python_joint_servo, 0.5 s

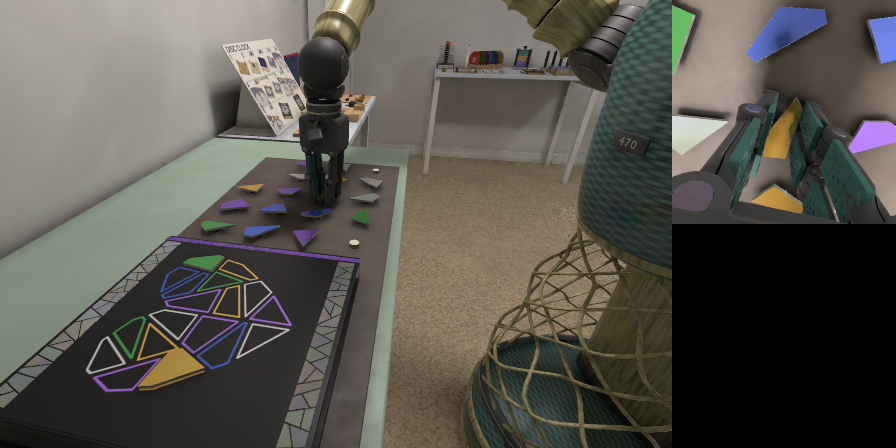R joints 130 34 35 116 -67 -53 3, 664 -180 812, 0 0 -100, 81 -58 0, 23. Torso joints 510. Camera 743 477 1110, -13 -86 -50, -99 15 0
arm.servo_j([2.275, 0.587, 0.618, 2.016, -1.172, -0.924, 0.058])
arm.gripper.move(0.023)
torso.move(0.510)

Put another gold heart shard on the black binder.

arm.servo_j([2.307, 0.607, 0.648, 2.015, -1.142, -0.978, 0.041])
arm.gripper.move(0.018)
